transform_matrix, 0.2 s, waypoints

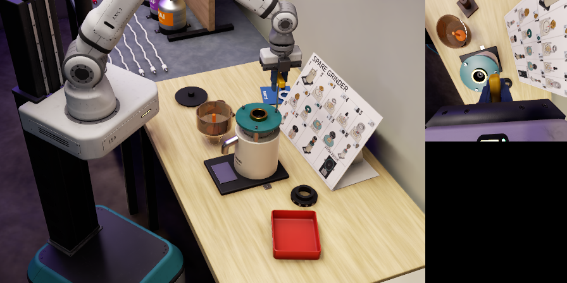R 518 311 306, 0 0 -100, 70 71 0, 16. Base. Camera 1201 -1017 1343, -43 63 -64, 82 57 0
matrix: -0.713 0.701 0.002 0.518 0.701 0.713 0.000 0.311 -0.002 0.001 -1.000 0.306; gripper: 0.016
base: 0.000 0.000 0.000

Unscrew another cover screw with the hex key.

matrix: -0.309 0.951 0.002 0.519 0.951 0.309 -0.001 0.312 -0.002 0.001 -1.000 0.306; gripper: 0.000
base: 0.001 0.000 0.000
